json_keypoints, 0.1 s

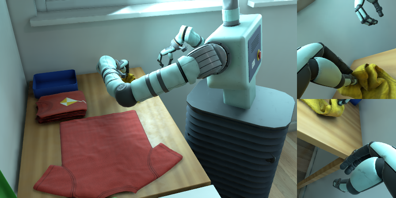R 421 -152 846, 0 1 -100, 94 35 0, 19, tips 13 24 105, 18 56 105, 4 55 105. L 552 28 847, 3 -46 -89, -6 89 -46, 0, tips 12 -31 106, 14 -44 106, 4 -43 106. Base. Camera -192 1156 1536, 41 -74 -53, -88 -48 0
{"right": {"points": [421.0, -152.6, 965.5, 402.7, -158.9, 845.5, 439.5, -145.1, 845.6], "thumb": [12.9, 23.5, 104.5], "index": [17.7, 55.6, 104.9], "middle": [3.9, 55.4, 105.0]}, "left": {"points": [548.1, 83.5, 953.5, 551.1, 37.2, 842.4, 552.2, 19.5, 851.6], "thumb": [11.6, -31.4, 105.6], "index": [13.9, -44.3, 105.8], "middle": [3.9, -43.2, 106.2]}, "base": [0.0, 0.0, 0.000]}

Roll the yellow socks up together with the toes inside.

{"right": {"points": [421.1, -152.9, 965.4, 402.8, -159.1, 845.4, 439.5, -145.3, 845.5], "thumb": [12.9, 23.4, 104.5], "index": [17.7, 55.5, 104.8], "middle": [3.9, 55.0, 105.2]}, "left": {"points": [544.0, 105.2, 945.0, 550.5, 46.3, 840.2, 552.4, 29.8, 851.4], "thumb": [14.0, -50.3, 98.9], "index": [16.0, -31.0, 100.8], "middle": [4.2, -37.3, 102.7]}}
